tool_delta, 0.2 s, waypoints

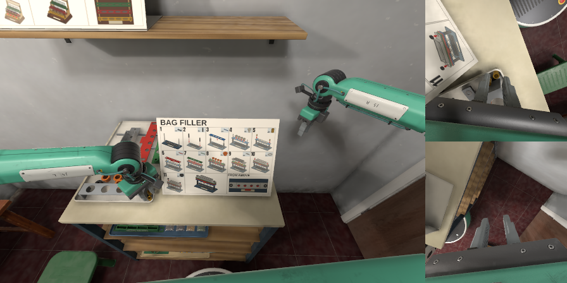R 370 470 512, 0 100 1, 80 0 60, 27. L -234 573 290, 0 100 0, -62 0 -78, 24. Base. Camera 628, 0 72 69, 100 0 0

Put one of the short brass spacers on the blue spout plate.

R500500500 L501500503500501500500 B500500500
